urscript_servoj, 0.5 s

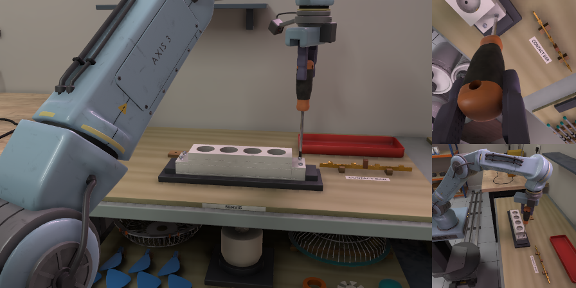R joints 24 42 -9 53 -27 104 52, 610 -288 239, -1 1 -100, 90 -44 -2, 31. Torso joints 431. Base. Camera -241 -236 367, 94 15 -32, 16 -99 -1
servoj([0.4150, 0.7302, -0.1545, 0.9268, -0.4710, 1.8233, 0.9139])
rq_move(146)
set_torso([0.431])
set_base([0.000, 0.000, 0.0000])

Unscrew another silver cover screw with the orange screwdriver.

servoj([0.3780, 0.6887, -0.2798, 0.9882, -0.3767, 1.8076, 1.4132])
rq_move(255)
set_base([0.000, 0.000, -0.0001])
